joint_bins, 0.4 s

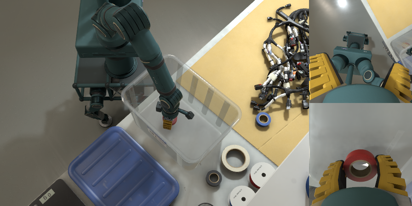R joints 42 22 -13 119 -18 24 -23, 305 -518 35, -1 0 -100, -26 -97 0, 55. L joints -49 19 -3 73 -13 103 45, 392 -36 530, 0 0 -100, 0 -100 0, 87. Torso joints 127. Camera 275 -1086 1364, -2 43 -90, 100 0 -3

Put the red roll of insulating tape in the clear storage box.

129 135 127 128 128 120 129 209 128 128 128 128 128 128 128 254 128
